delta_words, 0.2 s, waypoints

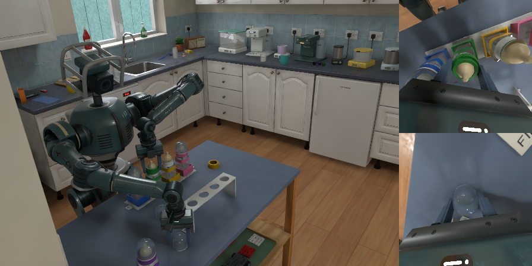R -120 845 907, 1 100 0, -100 1 -3, 54. L -252 746 1249, 0 100 2, 95 -1 30, 57. Base. Camera 867, -2 42 91, 100 6 0

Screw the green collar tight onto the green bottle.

R right 0 tipaway 0 close 3 L down 2 cw 27 tipleft 1 close 3
